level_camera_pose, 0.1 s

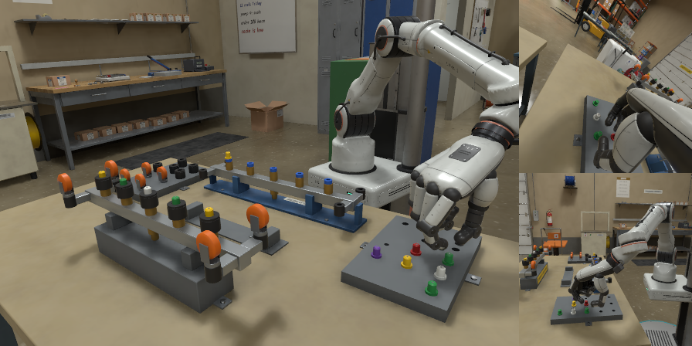R 315 350 560, -8 100 -3, -90 -9 -42, 12, tips 24 43 155, 25 91 156, 9 61 105, -14 57 94, -31 56 84. Base. Camera 402, -2 33 94, 100 5 0
R579588390492600497410491458012t500500500i500500500m500500500r500500500l500500500 B500500500

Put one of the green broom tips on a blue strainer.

R579589390492600496410491458012l501500499
